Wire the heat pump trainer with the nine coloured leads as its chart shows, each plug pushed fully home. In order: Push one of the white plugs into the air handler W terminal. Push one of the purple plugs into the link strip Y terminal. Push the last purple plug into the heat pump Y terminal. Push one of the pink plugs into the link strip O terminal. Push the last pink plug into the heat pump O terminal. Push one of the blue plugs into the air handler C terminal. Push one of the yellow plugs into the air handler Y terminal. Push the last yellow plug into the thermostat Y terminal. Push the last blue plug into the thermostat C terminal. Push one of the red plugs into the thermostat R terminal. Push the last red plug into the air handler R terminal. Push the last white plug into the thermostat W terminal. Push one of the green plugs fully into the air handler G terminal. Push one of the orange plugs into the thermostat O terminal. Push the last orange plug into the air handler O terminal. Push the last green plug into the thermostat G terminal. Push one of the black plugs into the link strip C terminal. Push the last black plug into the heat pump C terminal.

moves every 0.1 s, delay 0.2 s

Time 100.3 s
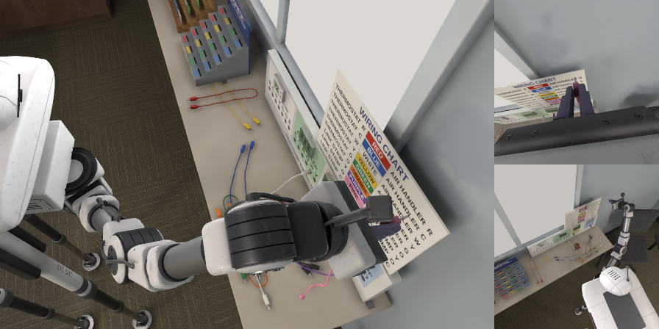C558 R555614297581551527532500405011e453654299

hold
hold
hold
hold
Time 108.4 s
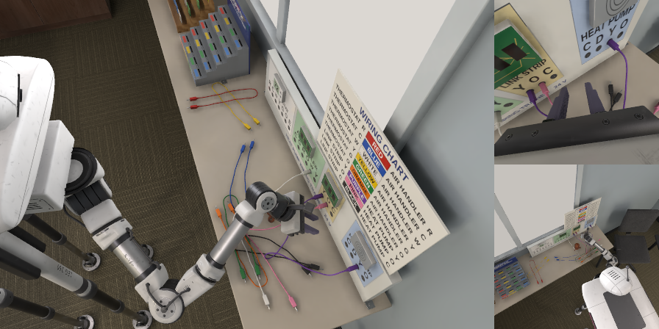C558 R554738343571570492489500401032e453736293

R489504469500519500500e495483486
R490503469500518501500e495475483
R489504469500518501500e495472484
R489504469500519500500e496472486
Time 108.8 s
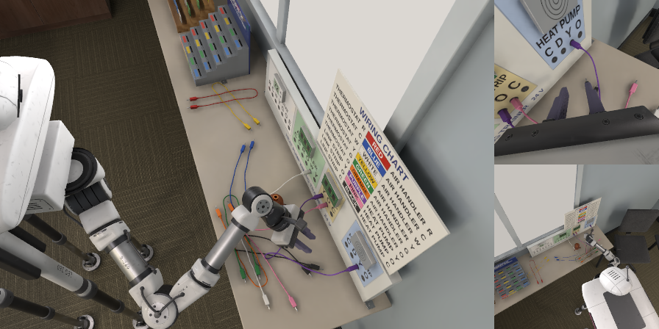C558 R549740329566570473461500408032e450734289

R489504469500519500500e496472487
R489504469500519501500e498469489
R489505469500518501500e497470490
R489507469500518501500e497473492
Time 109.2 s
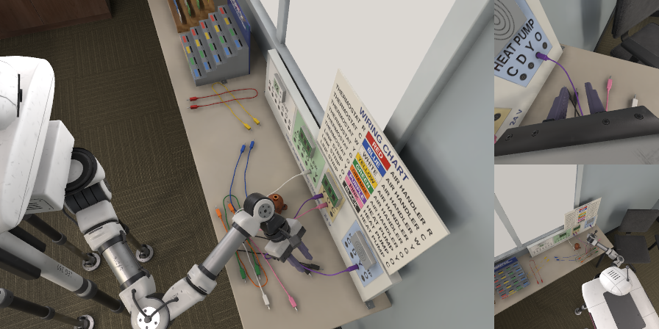C558 R544741316555570455437500423032e448722283

R489512470500518500500e497476494
R489518472500517500500e498479496
R492525479500513500500e499481497
R495529486500509501500e503492501
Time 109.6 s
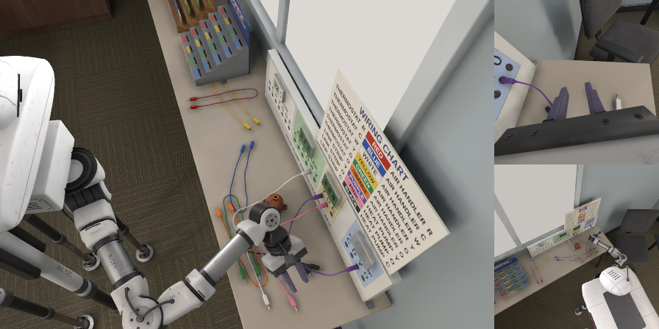C558 R539745302541570442418500443032e446710279

R497528493500505501500e501505501
R499525498e500510501
R500515500
R500506500
